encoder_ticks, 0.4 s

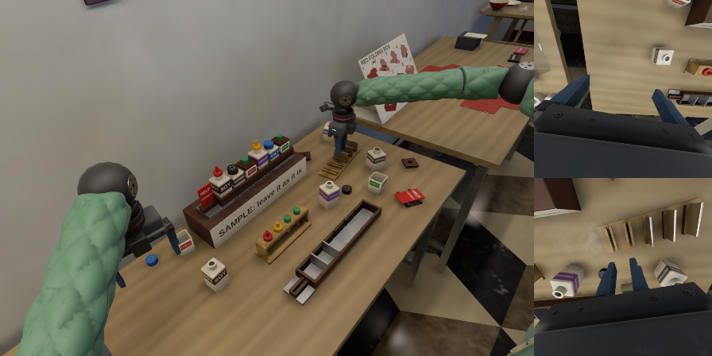R joints 94 42 -95 91 -87 87 -147, 861 -227 116, -1 0 -100, 26 -96 -1, 24. L joints 113 71 -100 104 99 -99 33, 711 510 267, 0 0 -100, 0 -100 0, 110. Torso joints 530. Camera 216 522 807, 64 -42 -64, -60 -79 -9
3120,2529,964,3084,1060,3039,379,24,3330,2858,905,3228,3179,926,2418,110,530

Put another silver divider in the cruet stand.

3096,2530,962,2998,1045,3023,280,24,3328,2860,904,3229,3177,929,2418,110,532
